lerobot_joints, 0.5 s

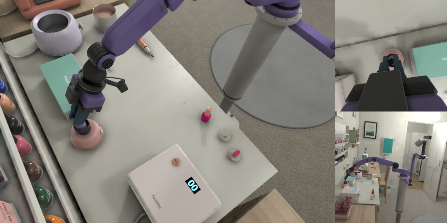R joints 13 -15 74 43 -4 33 6, 775 -15 125, 50 -2 -87, -2 -100 1, 17. Camera 778 362 695, -34 -39 -86, -82 57 7
{"j1.pos": 13.2, "j2.pos": -15.4, "j3.pos": 74.3, "j4.pos": 43.3, "j5.pos": -4.3, "j6.pos": 32.8, "j7.pos": 6.4, "grip.pos": 18}

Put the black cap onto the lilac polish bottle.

{"j1.pos": 12.5, "j2.pos": -14.4, "j3.pos": 77.9, "j4.pos": 40.8, "j5.pos": -4.3, "j6.pos": 31.7, "j7.pos": 6.1, "grip.pos": 47}
